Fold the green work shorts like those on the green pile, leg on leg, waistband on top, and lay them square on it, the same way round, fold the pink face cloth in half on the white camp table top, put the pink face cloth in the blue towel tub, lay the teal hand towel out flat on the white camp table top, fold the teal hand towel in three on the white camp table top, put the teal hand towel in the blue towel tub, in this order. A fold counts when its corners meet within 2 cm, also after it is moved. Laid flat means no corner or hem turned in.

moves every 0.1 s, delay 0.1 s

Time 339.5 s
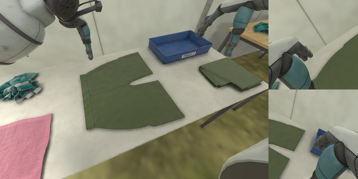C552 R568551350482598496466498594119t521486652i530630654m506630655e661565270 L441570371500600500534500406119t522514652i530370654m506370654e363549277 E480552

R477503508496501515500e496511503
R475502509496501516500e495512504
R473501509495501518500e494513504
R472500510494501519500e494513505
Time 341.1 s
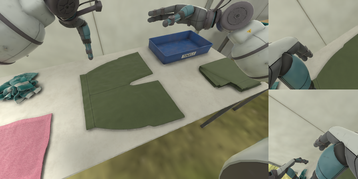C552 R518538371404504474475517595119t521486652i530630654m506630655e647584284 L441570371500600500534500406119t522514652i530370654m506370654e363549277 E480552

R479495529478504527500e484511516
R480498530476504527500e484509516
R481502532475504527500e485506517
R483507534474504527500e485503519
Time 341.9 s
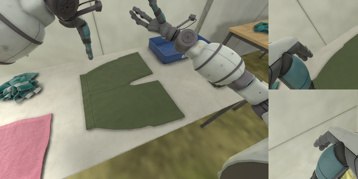C552 R503537403437424517452555568119t521486652i530630654m506630655e630593302 L441570371500600500534500406119t522514652i530370654m506370654e363549277 E480552

R507516538470502522500
R511512534473501519500
R512510530475500517500e500487510
R514509527476500516500e500489508
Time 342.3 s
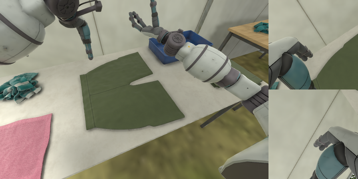C552 R506543418460421547436561547119t521486652i530630654m506630655e627591306 L441570371500600500534500406119t522514652i530370654m506370654e363549277 E480552

R513510525477500516500e501490507
R512510523477500516500e500490507
R511511522478500515500e500491506
R510513520478499515500e499492506
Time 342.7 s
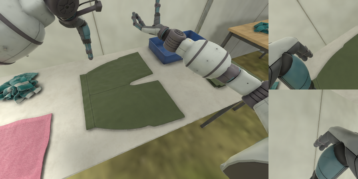C552 R512548430478434572421556526119t521486652i530630654m506630655e627588309 L441570371500600500534500406119t522514652i530370654m506370654e363549277 E480552

R509515518478499515500e500492505
R507514515478499516500e500492505
R506514513478499515500e499492506
R504514512478499515500e500492506
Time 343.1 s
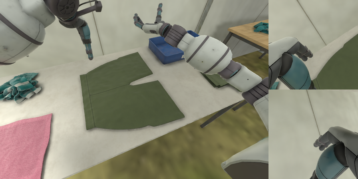C552 R517556440491460591408539508119t521486652i530630654m506630655e626585312 L441570371500600500534500406119t522514652i530370654m506370654e363549277 E480552

R503513510478499515500e499492506
R501514507479499515500e499493505
R500513506479498514500e499492505
R499514505478498513500e498492506
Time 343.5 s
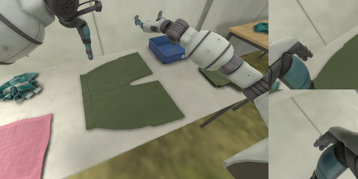C552 R518563444495489599402519497119t521486652i530630654m506630655e626582314 L441570371500600500534500406119t522514652i530370654m506370654e363549277 E480552

R498515505478499512500
R495518504477500511500
R494520504475500510500
R493523502474500508500
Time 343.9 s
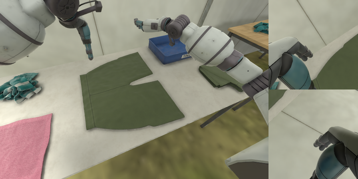C552 R517571446493517598400501493119t521486652i530630654m506630655e625579316 L441570371500600500534500406119t522514652i530370654m506370654e363549277 E480552

R492526500472500505500
R491526498472500503500e486489517
R491523495473500501500e486487517
R491520492475499499500e486487516
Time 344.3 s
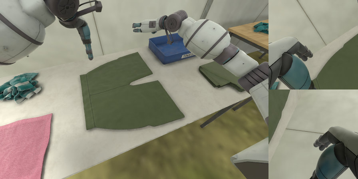C552 R514583445491553584401490495119t521486652i530630654m506630655e620575322 L441570371500600500534500406119t522514652i530370654m506370654e363549277 E480552

R492516490477498498500e486485516
R495512489478499497500e487485515
R496509488479499497500e487485514
R495506487481498497500e487486513
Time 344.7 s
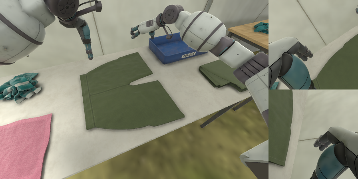C552 R511591440491578561400491497119t521486652i530630654m506630655e615569328 L441570371500600500534500406119t522514652i530370654m506370654e363549277 E480552

R496502487483498497500e488486512
R497500486483498497500e489486511
R498498486484498497500e490487509
R499496487486498497500e490487509
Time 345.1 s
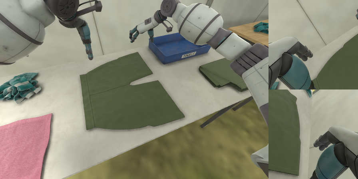C552 R509593433493592539400495496119t521486652i530630654m506630655e610563333 L441570371500600500534500406119t522514652i530370654m506370654e363549277 E480552

R500495488487498498500e491488508
R500494488488498498500e492488507
R500493489489498498500e493489506
R501493490490498497500e493491505
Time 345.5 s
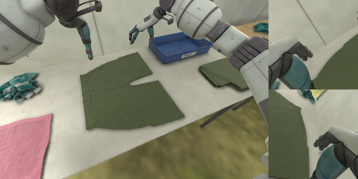C552 R509592427496598520400497494119t521486652i530630654m506630655e606558337 L441570371500600500534500406119t522514652i530370654m506370654e363549277 E480552

R501494491491499498500e494491505
R500493492493499498500e495491504
R501494493494499498500e495493504
R501494494495499499500e496493504
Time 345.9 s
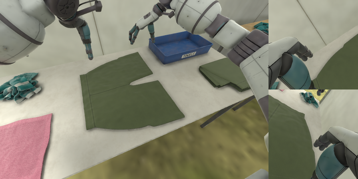C552 R509589422498600508400499492119t521486652i530630654m506630655e604554339 L441570371500600500534500406119t522514652i530370654m506370654e363549277 E480552

R501495496495499499500
R501496497
R500498497498499500500
hold
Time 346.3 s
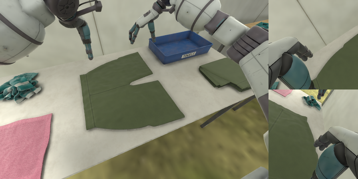C552 R510587420500600501400500490119t521486652i530630654m506630655e603552340 L441570371500600500534500406119t522514652i530370654m506370654e363549277 E480552

R500499500
hold
hold
hold
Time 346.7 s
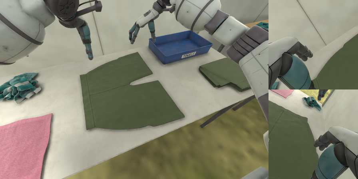C552 R510586419500600500401500490119t521486652i530630654m506630655e603552340 L441570371500600500534500406119t522514652i530370654m506370654e363549277 E480552

hold
R498501503t500501500i500499500m500499500 L497500500500503500500t500499500i500501500m500501500
R496503507t500503501i500498501 L493500499500507500500t500497501i500502501
R495504510500500499500t500511503i500493502m500496500 L490501499500510500500t500489503i500507502m500504501
R494504510t500504501i500496501m500497500 L490502500500511500500t500496501i500504501m500502500
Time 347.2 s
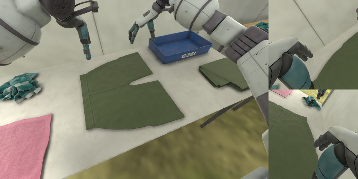C552 R508587422500600500401500490118t521490653i530627654m506629654e599552341 L439570371500600500525500403118t522510653i530373654m506371655e360550274 E480552

R494505511t500504500i500496500m500495500 L489503500500511500500i500503500m500504500
R494506512t500501499i500497499m500495500 L489503500500512499500t500501500i500499500m500499500
R494507513t500503499i500497499m500495500 L488504501500514499500t500491502i500506501m500503500
R494507513t500504500i500495500m500495500 L488505502500515500500t500498500i500503500
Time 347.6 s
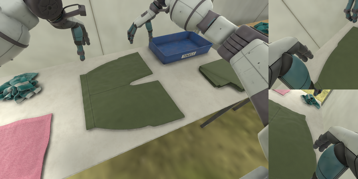C552 R506589426500600500401500490108t522494653i530621655m506624654e595553343 L435571371500600500510500400113t522508654i530375655m506373655e357551270 E480552

R493508513t500505500i500495500m500495500 L487507502500515500500t500498499m500504499
R493509514t500506500i500494500m500495500 L487508502500515499500t500500499i500501499m500505500e490503485
R493510513t500506500i500495500m500495500e484498506 L487510503500516499500t500499499i500503499m500505500
R493510513t500505500i500494500m500494500 L486511504500516500500t500496500i500505500m500506501
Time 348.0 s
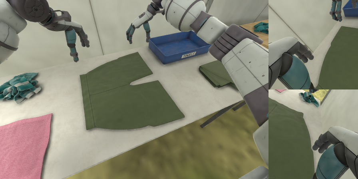C552 R503593432500600500401500490095t522501653i530615654m506618654e588553346 L429574372500600500487500401104t522503654i530381655m506378654e353553264 E480552

R493510513t500505500i500494500m500495500 L487512504501517500500i500504500m500505500
R494511513t500505500i500494500m500494500 L487514505500517499500t500495500i500505500m500506500
R494511513t500505500i500494500m500495500 L487516506500517499500m500508500
R494511512t500506500i500494500m500494500 L488516507500517500500t499495500i500505500m500506500
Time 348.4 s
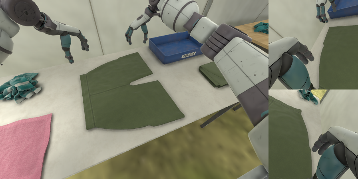C552 R501597438500600500401500490083t522507653i530608654m506611654e580553348 L424580374500600500462500407092t522498654i530387655m506385655e351555260 E480552

R494512511i500494500m500492500 L489518507500518500500t499493500i500505500m500505500
R495513511t500506500i500494500m500494500 L490518507500518500500t500491500i500506500m500505500
R495513510t500507500i500495500m500493500 L490519507500517500500t500490500m500505500
R495513509t500510500i500495500m500494500 L490520508500516500500t500491500i500506500m500506500e505507505
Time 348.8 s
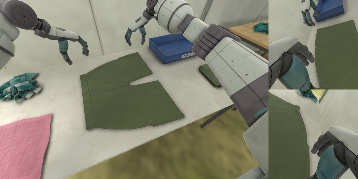C552 R498603442500600500401500490069t522513653i530601654m506603654e572554349 L419587377500600500439500421077t521490654i530393655m506392655e352559260 E480552

R496512509t500509500i500495500 L491521508500516500500t500498500i500505500m500505500e506506507
R496512508t500503500i500495500m500495500 L492520508500516500500t500497500i500506500m500506500
R496513507t500503500i500496500m500495500 L493520508500515500500t500498500i500505500m500505500
R496513507t500503500i500496500m500495500 L493520508500514500500t500496500i500505500m500505500
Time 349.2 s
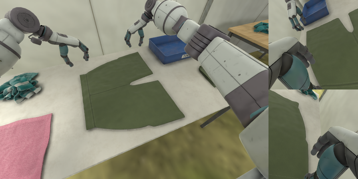C552 R496609446500600500401500490054t522521653i530594654m506596654e563554351 L415597381500600500420500439064t521484654i530400655m506400655e356564264 E480552

R497513506i500498500m500499500 L494522508500510500500i500505500m500505500
R497512505t500511498i500493499m500497499 L494524508500506500500t500497500i500505500m500505500
R499512504t500501500i501500500m500499500 L494527508500503501500t500496500i500505500m500505500
R498511504t500503500i500497500m500497500 L495530508i500504500m500504500
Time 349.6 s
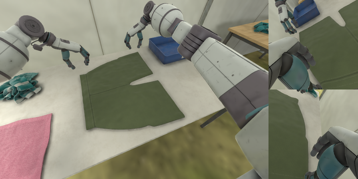C552 R495613448500600500401500490043t522528652i529590654m506593654e558555351 L413605384500600500414501448056t521481654i530405655m506405655e359567266 E480552

R499511503t500496501i500502501m500499501 L496530508t500496500i500503500e506509503
R498509503 L497525507t500499500e505507503
R499505502 L498515504t500493499i500505499m500503499e503504501
Lt500498500i501500500m500501500
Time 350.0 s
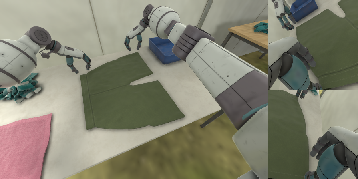C552 R495618450500600500401500490045t522525653i530591655m506591655e551555351 L411618387500600500414500449048t521477653i530409654m506409655e362572268 E480552

Li500499500
Lt500501500
Li500499500
hold
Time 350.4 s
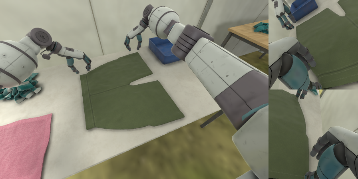C552 R495618450500600500401500490046t522525653i530591655m506591655e551555351 L411618387499600500414500449046t521475653i530409654m506409655e362572268 E480552

hold
R499500500 L499500500
hold
hold
hold
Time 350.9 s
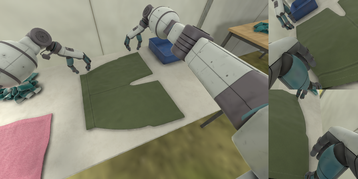C552 R494618450500600500401500490046t522525653i530591655m506591655e551555351 L411618387500600500414500449046t521475653i530409654m506409655e362572268 E480552

R500504499 L502503500
R501507498 L503506499
R501509498 L504509499500500499500
R501509498 L504510500
R501509498 L504509500
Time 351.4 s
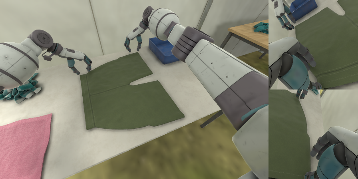C552 R494620449500600500401500490046t522525653i530591655m506591655e552557351 L412620387500600500414500449046t521475653i530409654m506409655e362573268 E480552

R502508499499501500500 L503508499
R501505499
R500502499500500500500
R500500500
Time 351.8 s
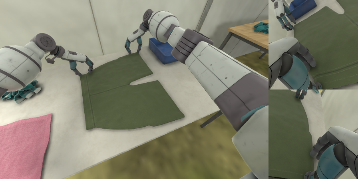C552 R495623448500600499400500490046t522525653i530591655m506591655e553559351 L413623387500600500414500449046t521475653i530409654m506409655e363575268 E480552

hold
hold
R500501500 L500502500
R500503500 L500503500
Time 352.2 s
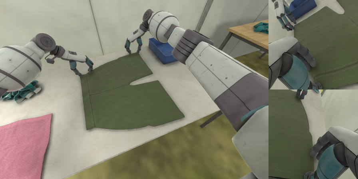C552 R495623448500600500400500490046t522525653i530591655m506591655e553559351 L413623387500600500414500449046t521475653i530409654m506409655e363575268 E480552

R500504500 L500503500
R500503500 L500503501
R500503500 L500503500
R500503500 L501503500
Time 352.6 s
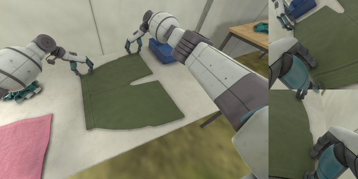C552 R495625448500600500400500490046t522525653i530591655m506591655e552559350 L413625387500600500414500449046t521475653i530409654m506409655e363575268 E480552

R500504500 L500503500
R500503500 L500504500
R500503500 L500503500
R499503500 L500503500
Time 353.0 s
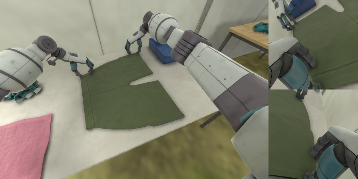C552 R495626448500600500400500490046t522525653i530591655m506591655e552560350 L413626387500600500414500449046t521475653i530409654m506409655e363576268 E480552

R499504500 L500503500
R500504500 L500504500
R500503500 L500503500
R500504500 L500504500
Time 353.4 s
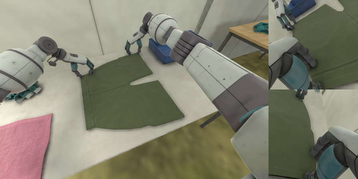C552 R495627449500600500400500490046t522525653i530591655m506591655e551560350 L413627387500600500414501449046t521475653i530409654m506409655e364577268 E480552

Ri500501500 Lm499499500
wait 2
Rt500502500i500499500m500499500 Lm500501500
R499504500t500506499i500496499m500497499 L501504501t501495500i500503500m500502500
R498504500t501512498i500492499m500495499 L502504501t501487498i500508499m500505499
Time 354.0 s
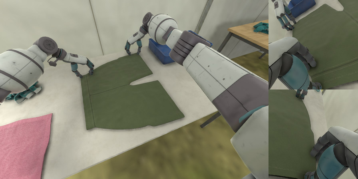C552 R495628449500600500400500490045t521525653i530590655m506591655e550560351 L413627387500600500414500449046t521475653i530409654m505409655e364577268 E480552

R498504500t501519496i500488498m500493498 L502504502t502478496i500513498m501507498
R498504500t502521495i500486497m500493498 L502504502t502476495i500515497m501509498
Rt501517496i500487497m500493498 Li500512497m500508498
R499504501t501511498i500490498m500494499 L501503501t501489497i500510498m500507499
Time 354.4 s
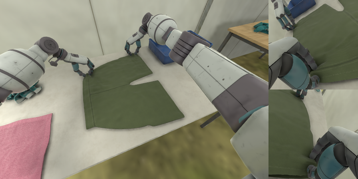C552 R494628448500600500401500490016t523545649i530579652m506583653e550560350 L414628387500600500414500449015t523454650i530421653m506417653e364577268 E480552

Rt500504500 L502503501t500496499i499506499m500505500
R499503500t500502500i500496500m500496500 Lt500498500
R499503500t499499501m500497501 L501504501499500500500t500501501i500503500m500502501
R499504500t499499501i500498501 L501504501m500502500
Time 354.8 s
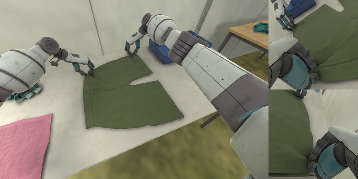C552 R493628448500600500400500490004t523551649i530572652m506578652e549560351 L415628388501600500414501449007t523451649i529425652m506423653e365577269 E480552

R498504500t499497502i500500501 L501504501t500501501
Ri500500501m500499500 L501505501t500499500i500503500m500502500
R498505500m500499500 L501505502i500502500
R498505501t500502500i500499500m500498500 L501504502t501493499i500505499m500503500
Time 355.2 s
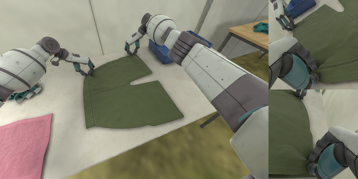C552 R492628448500600500400500490005t522548650i530570652m506576653e549560351 L416628388501600500414500449006t522452650i530427652m506425653e365577270 E480552

R498505501m500498500 L501504501t501492498i500506499m500503500
R498504500t501508498i500496499m500496499 L501505501t501487496i499508498m500505499
R498504500t501510497i500495499m500496499 L502505502t501488496i499509498m500505499
R498505500t501514495i500492497m500495498 Lt501486495i499510497m500504499
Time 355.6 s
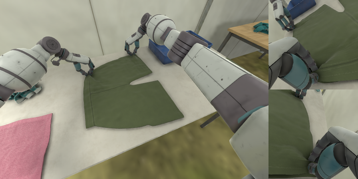C552 R492628448500600500400500490002t523549650i530569652m506573653e548560351 L416628389501600500414500449001t522450650i530429653m506429652e366577270 E480552

R497505501t501515495i500491497m500495499 L501504502m500503499
R497505501i500491497 L501505502t502484494i500511496m500503499
R497504500t501515494i499490497m500496499 L502505502m500503499
R497505500t501516494i499489497m500496499 L502505502
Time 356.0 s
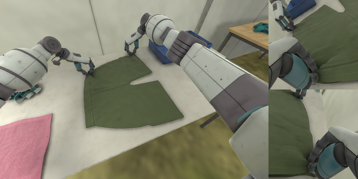C552 R491628448500600500400500490000t523550651i530569652m506570652e547560351 L417628389501600500414500449000t522450650i529430653m506432652e366577271 E480552

Ri499489496m500496499 L502504502t502484494i500512496
R498505501i500489496m500496499 Lm500502500
R498505501t502518494i500488496m500496499 L501505501t502484494
Lt502483494m500502500
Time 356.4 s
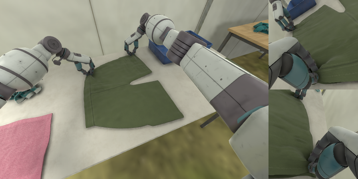C552 R490628448500600500400500490000t522550651i530568653m506568653e547560351 L417627389500600500414500449000t522450651i530430653m506433652e366577271 E480552

Rt502518493m500496498 Li499513496
R500505500t502519493i499487495m500495498 Lm500502499
L501504501t502482493i499514495m500503499
hold
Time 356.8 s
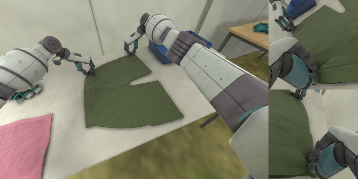C552 R490628448500600500400500490000t522550652i530568653m506568653e547560351 L417627389501600500414500449000t522450651i529430654m506434652e366577271 E480552

Ri500486495 L500505501
Rm501495498 Lt502481493
Rt502519492 Li500514495
Rt502520492
R500501500 L500502500m500502499
R501493497 L501498499i500515494
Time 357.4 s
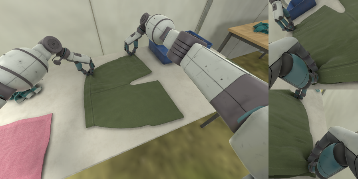C552 R490628448500600500400500490000t522550652i531568654m506567653e548560351 L418627389501600500414500449000t522449651i530429654m506436651e366577271 E480552

R502484494 L502492497501500500500t502481493m500502500
R504477492501500500500i498486494 L502487495
R504473490502499501500 L502484493501501501500i499516494
R505472489 L503484493501501501500i499517494
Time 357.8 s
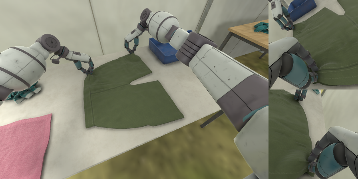C552 R491620445501600501401501490000t522551652i530568654m506566653e557561350 L418623387500600501414501449000t522448651i530429654m506437651e365576269 E480552

R505472488501499501500 L504484493t503482493m500502500
R505471487501499501500e530493497 L503484492501500501500m500502499
R506470485501499501500 L503483490502500501500t503481492i499518493
R507468483502500501500 L504482489502501501500m501502499
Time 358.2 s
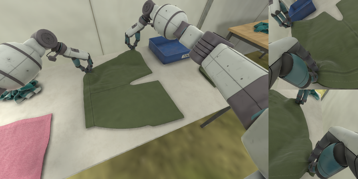C552 R493608440500600504401500488000t521551652i529568654m506566653e571560348 L419616384498600503414500449000t521447651i531429655m506438652e362574267 E480552

R507469481502499501500 L505482488502501500500
R508469480502499501500 L504482488502501501500e490491491
R509470479501499501500 L504483487502501501500
R509470478502499501500 L505482486502501501500
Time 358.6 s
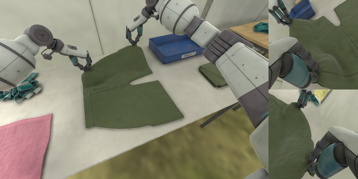C552 R496595432499600508401500488000t521551652i529568654m506566653e584557346 L421608379497600507413501450000t521447651i531429655m507438652e358571263 E480552

R510472477502499501500e528492492 L505483485502500501500
R510473476502499501500e528491491 L506484485502500501500
R510474475502499501500 L506485484502501501500
R510476474502499501500 L506486484502501501500
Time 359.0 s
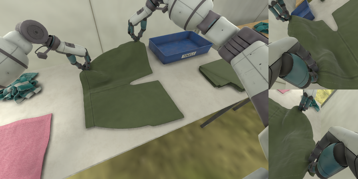C552 R500582422498599512401499486000t521551652i529568654m506566653e596554342 L423601373495599510413501451000t521447651i531430655m507438652e354569259 E480552

R510478474502499501500 L506487484502501501500
R510480475502498501500 L506489484502501501500
R510482475 L506490485502501501500
R510485476501499501500e521494489 L505491485502501501500
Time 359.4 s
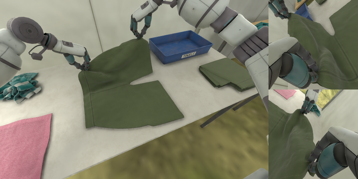C552 R504573411497599516401499484000t521551652i529568654m506566653e607552337 L426596366494599514412501452000t521447651i531430655m507438652e351567255 E480552

R510486477502499501500e522492488 L505492485502501501500
R509488478502499501500 L506493486502501501500
R509490479501499501500 L505494487
R508492481501499500500 L504495488501500501500
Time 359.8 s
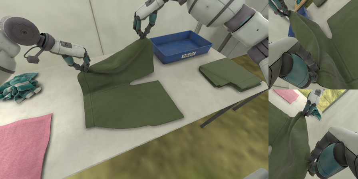C552 R508568401495598519401498483000t521551652i529568654m506566653e616550332 L428592360492598518412501453000t521447651i531430655m507438652e348566251 E480552

R506494486501499500500 L503497491
L502499496501500500500
hold
L499500501
